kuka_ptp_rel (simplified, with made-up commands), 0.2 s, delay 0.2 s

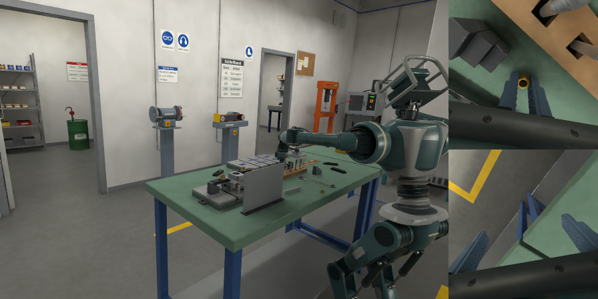R joints 132 85 -111 125 -75 105 -119, 318 -360 195, 0 0 -100, 34 94 0, 110. L joints 87 33 -99 61 -87 79 -104, 591 257 15, 0 -1 -100, -74 67 -1, 16. Torso joints 402. Base. Camera -741 1173 502, 91 -35 -23, -36 -93 3

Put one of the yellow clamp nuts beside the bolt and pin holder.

L: GRIP(32.9)
